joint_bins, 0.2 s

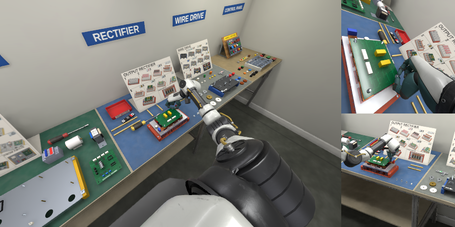R joints 24 40 72 70 -74 -54, 510 -442 79, 6 5 -100, 76 65 8, 1, tips 18 34 106, 19 56 108, 6 44 63, -10 42 56, -22 41 52. Torso joints 447. Base. Head -39 48. Camera 52 -55 698, 52 -42 -75, -63 -77 0

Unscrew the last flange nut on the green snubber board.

160 120 84 127 93 70 0 128 128 128 128 128 129 128 128 128 128 129 128 128 129 127 128 128 128 128 128 128
